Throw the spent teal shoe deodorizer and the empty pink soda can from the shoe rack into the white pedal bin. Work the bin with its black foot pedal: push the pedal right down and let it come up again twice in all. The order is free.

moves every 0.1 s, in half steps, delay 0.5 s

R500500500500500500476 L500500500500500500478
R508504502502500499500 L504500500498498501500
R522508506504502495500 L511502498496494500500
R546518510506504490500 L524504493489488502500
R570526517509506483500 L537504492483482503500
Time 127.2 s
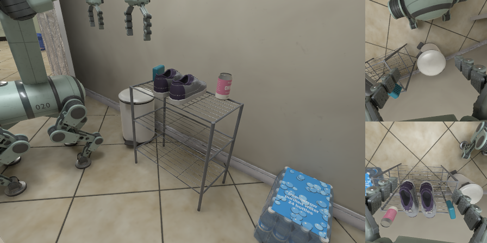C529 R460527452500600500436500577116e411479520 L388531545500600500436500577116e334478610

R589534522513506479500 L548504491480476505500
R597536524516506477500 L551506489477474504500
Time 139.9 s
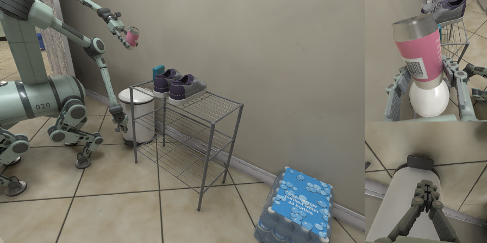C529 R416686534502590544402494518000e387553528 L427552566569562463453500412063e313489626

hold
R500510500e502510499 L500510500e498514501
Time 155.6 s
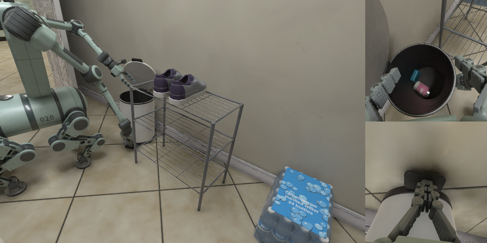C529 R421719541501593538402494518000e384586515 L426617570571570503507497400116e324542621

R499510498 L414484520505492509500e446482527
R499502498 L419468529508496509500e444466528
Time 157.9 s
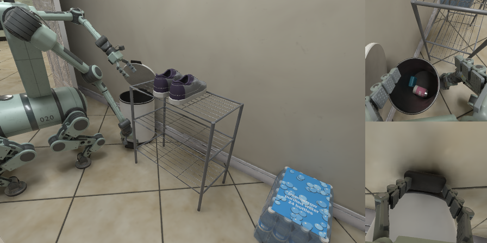C529 R421719541502593538402494518087e383586516 L429593554568572489484500401116e329524619

R498476501 L512488493499504498500
R500476500
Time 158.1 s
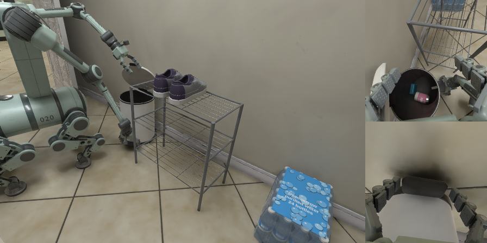C529 R421719541502593538402494518114e383585516 L437585550567572482475500403116e334516615

R499470498
R497462495 L498502501500500500500
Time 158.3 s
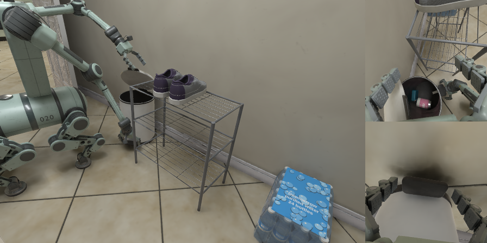C529 R421717541502593538402495518116e383584518 L443579548567571478468500405116e338511612

R491450480e495456540
R485442462e509442539
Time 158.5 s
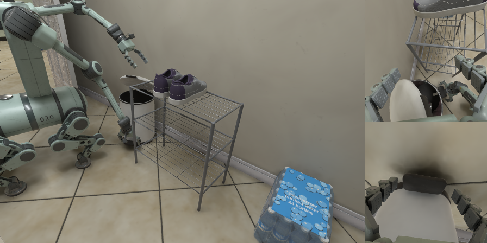C529 R421715541502593538402495518116e383581520 L445577547566571476466500406116e339509610

R480440454500500500500e520440530
R478448455e521448520
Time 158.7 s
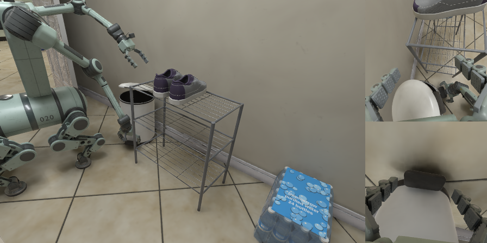C529 R421712541502593538402495518116e382579523 L446576546567571476466500406116e340509610

R483464466e516466512
R490480478e510482506
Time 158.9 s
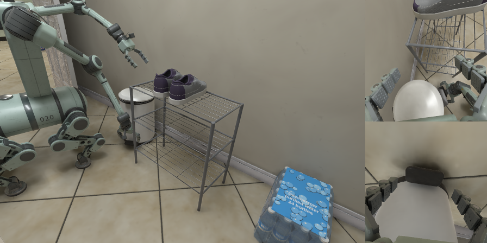C529 R420706539502593538402495518116e381575527 L446577546567571476466500406116e339509610

R494492490e505492501
R498498497
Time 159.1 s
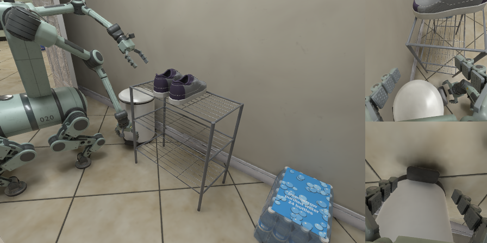C529 R419699535502593538402495518116e382569531 L446577546567571476466500406116e339510610

hold
hold
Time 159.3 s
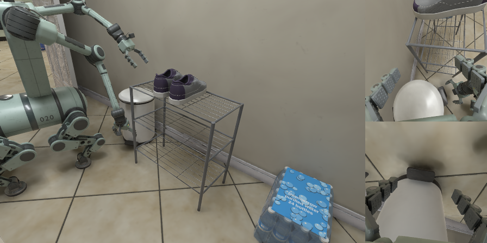C529 R416694530503593538402496518116e384563534 L446577546567571476466500406116e339509610

hold
hold
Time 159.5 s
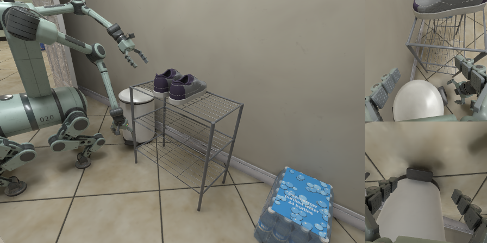C529 R415692528502593538402495518116e385561535 L446577546567571476466500406116e339509610

hold
hold
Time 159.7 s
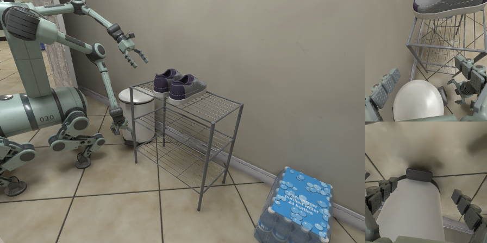C529 R415692528502593538402495518116e385561535 L446577546567571476466500406116e339509610

hold
hold
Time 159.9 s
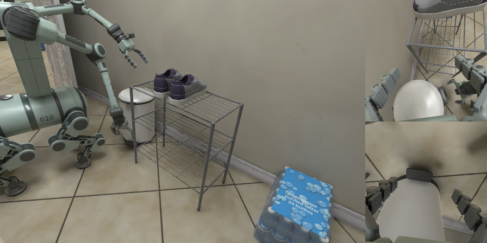C529 R415692528502593538402495518116e385561535 L446577546567571476466500406116e339509610

hold
hold
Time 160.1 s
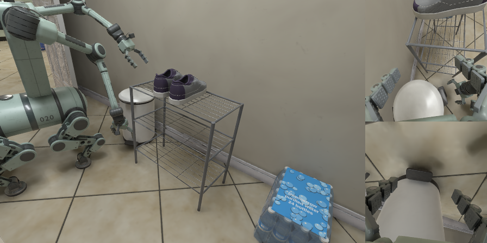C529 R415692528502593538402495518116e385561535 L446577546567571476466500406116e339509610

hold
hold
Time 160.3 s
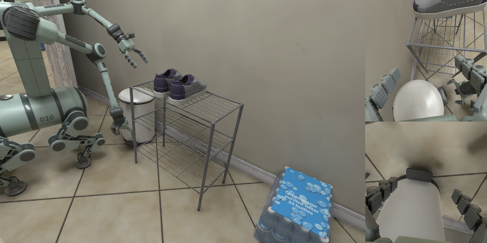C529 R415692528502593538402495518116e385561535 L446577546567571476466500406116e339509610

hold
hold
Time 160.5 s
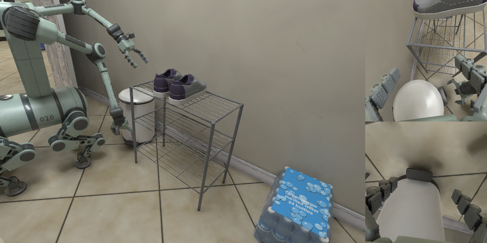C529 R415692528502593538402495518116e385561535 L446577546567571476466500406116e339509610

done
